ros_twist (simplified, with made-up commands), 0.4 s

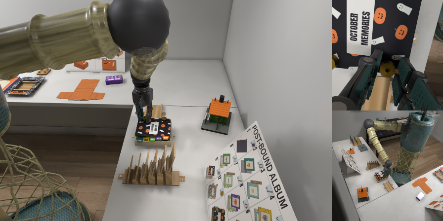R 634 -279 938, 0 0 -100, -57 82 0, 28. Base. Camera 178 -928 1603, 52 58 -63, 73 -68 -1

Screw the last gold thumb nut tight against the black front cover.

twist: {linear: {x: 0.001, y: -0.001, z: 0.001}, angular: {x: 0.01, y: 0.00, z: -1.07}}
gripper: {position: 0.017}
cmd_vel: {linear: {x: 0.000, y: 0.000}, angular: {z: 0.000}}
